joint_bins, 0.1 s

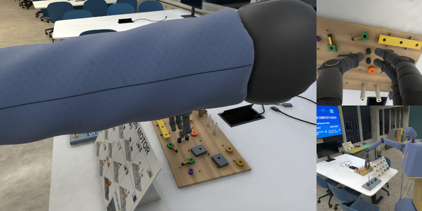R joints 107 57 -121 103 -70 5 83, 736 -444 81, 3 3 -100, 62 78 4, 24, tips 0 -24 176, 15 22 178, -15 22 178. Torso joints 621. Base. Camera 123 -710 650, 71 42 -56, 51 -86 -1

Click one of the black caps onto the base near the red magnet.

128 128 128 128 128 127 129 40 128 128 128 128 128 128 128 128 128 128 128 128 128
